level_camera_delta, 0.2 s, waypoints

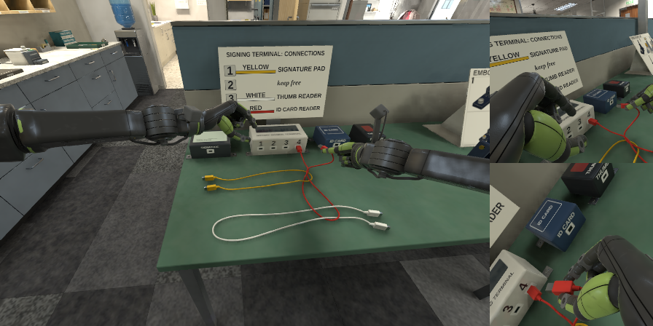R 270 362 509, -60 48 64, 80 33 50, 5, tips 14 32 125, 17 59 126, 7 45 63, -10 42 56, -22 41 51. L 13 260 455, 73 68 11, -38 52 -76, 16, tips 15 -25 125, 15 -69 126, 6 -43 74, -10 -40 66, -21 -39 59. Base. Head 5 39. Camera 451, 0 63 78, 100 0 0

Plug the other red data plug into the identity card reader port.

R524505506503515490495t502514496i502485495m500500500r500499500l501500500 L500500500t500500500i500500500m500500499r500500500l500500500 E500500
